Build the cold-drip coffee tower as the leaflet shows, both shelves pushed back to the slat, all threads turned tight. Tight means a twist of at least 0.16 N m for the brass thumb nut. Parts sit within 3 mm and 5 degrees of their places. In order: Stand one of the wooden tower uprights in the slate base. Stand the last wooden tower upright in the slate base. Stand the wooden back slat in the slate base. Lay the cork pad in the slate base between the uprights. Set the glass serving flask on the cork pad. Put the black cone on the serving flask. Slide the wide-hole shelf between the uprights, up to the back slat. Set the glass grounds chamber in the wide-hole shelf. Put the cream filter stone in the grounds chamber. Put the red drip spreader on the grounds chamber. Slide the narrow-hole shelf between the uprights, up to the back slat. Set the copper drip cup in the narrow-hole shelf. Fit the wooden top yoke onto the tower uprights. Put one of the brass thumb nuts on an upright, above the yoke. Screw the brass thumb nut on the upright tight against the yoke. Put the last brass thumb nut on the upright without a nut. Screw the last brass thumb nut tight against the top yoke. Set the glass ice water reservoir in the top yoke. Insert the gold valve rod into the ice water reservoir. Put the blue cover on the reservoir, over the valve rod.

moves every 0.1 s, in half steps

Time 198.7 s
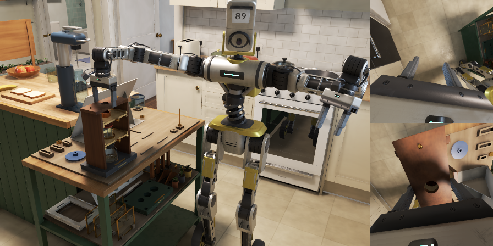C523 R413626598500600500414500551097e439582664 L616612501470594483451500587061e662598564

hold
hold
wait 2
R500492500
R500482500
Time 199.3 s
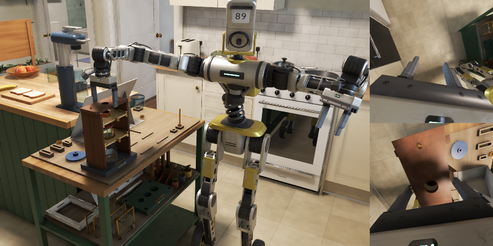C523 R413625598500600500414500551104e439582664 L616612501470594483451500587061e662598564

R500462498
R502446498
R507434493498496502500
R516426487496494503500
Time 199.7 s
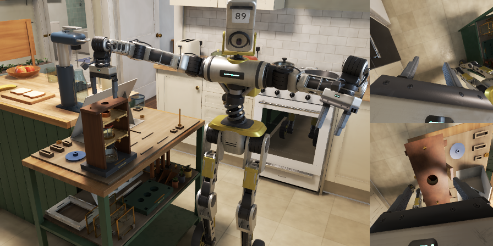C523 R414613597499600499413500549104e441578662 L616612501470594483451500587061e662598564

R532420473494490503500
R548418458491486505500
R563416446487480508500
R572414439483478509500
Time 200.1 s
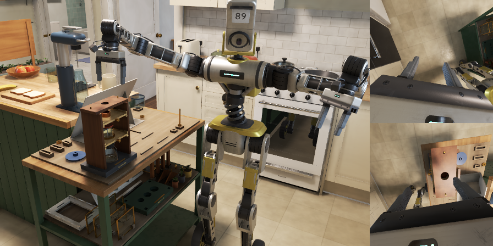C523 R425595588495599491408499539104e444571657 L616612501470594483451500587061e662598564

R575414436483478507500
R575416436482478505500
R573416436482476505500e535454462
R574416438482476505500
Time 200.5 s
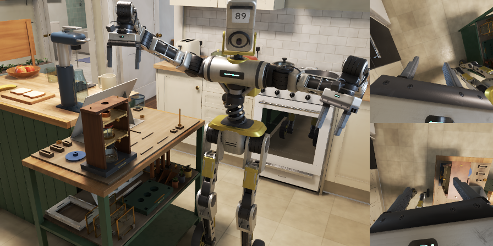C523 R441577574494597477403499523104e450562649 L616612501470594483451500587061e662598564

R570420443482480503500
R561432448484482502500
R543452463488488502500
R525470478492492501500
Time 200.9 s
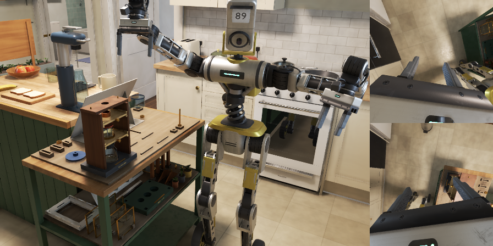C523 R453564565496594467401500511104e458555642 L616612501470594483451500587061e662598564

R511486490
hold
hold
R500500500
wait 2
B501500500
B506500500
